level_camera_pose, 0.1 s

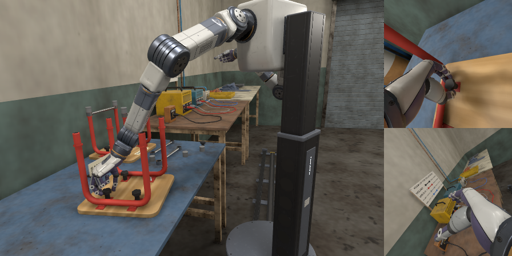R 176 -59 1630, -90 25 35, 34 -11 94, 96, tips 15 -12 123, 21 106 124, 4 106 125, -13 107 122, -28 104 102. L -332 421 779, 1 100 0, 93 -1 38, 29, tips 16 -25 124, 25 -69 126, 5 -68 126, -10 -40 59, -22 -40 53. Base. Camera 1201, -1 25 97, 100 4 0
R544485658410525535534489594096t500500500i500500500m500500500r500500500l500500500 L417605445501600500593499538029t500500500i500500500m500500500r500500500l500500500 B500500500

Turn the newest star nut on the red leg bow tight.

L417605445500600500581500559041t500505500i499494499m501493499r500500502l500500501
